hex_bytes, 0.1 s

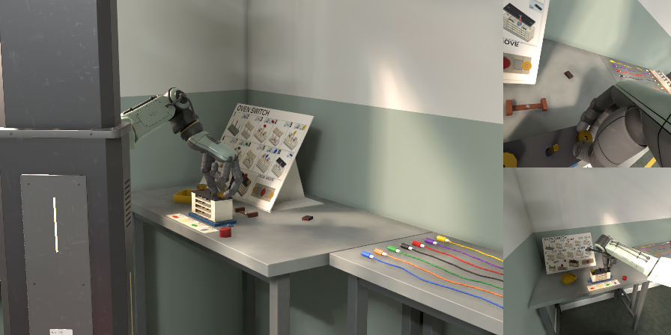R -83 453 2059, 0 100 1, 97 0 -25, 15, tips 22 39 148, 31 73 149, 9 75 149, -14 52 67. Base. Camera 545, 0 19 98, 100 0 0

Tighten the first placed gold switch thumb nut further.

800800800800800800FF87C574186C80F85182880686283A800800800800800800
